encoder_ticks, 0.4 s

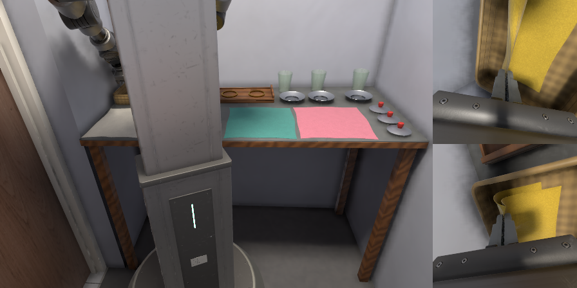R joints 43 1 -66 44 -24 -58 15, 624 -100 51, 41 -19 -89, -81 37 -45, 2. L joints 46 -12 -2 12 0 -33 75, 688 73 50, 41 -18 -89, -81 37 -45, 2. Torso joints 946. Base. Camera -692 89 511, 82 -25 -52, -32 -95 -5
2537,2060,1296,2545,1779,1384,2216,2,2577,1908,2020,2184,2047,1672,2899,2,946,0,0,2048

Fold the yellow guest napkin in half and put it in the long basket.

2538,2060,1297,2546,1778,1383,2216,20,2583,1908,2022,2170,2047,1679,2899,20,946,0,0,2048
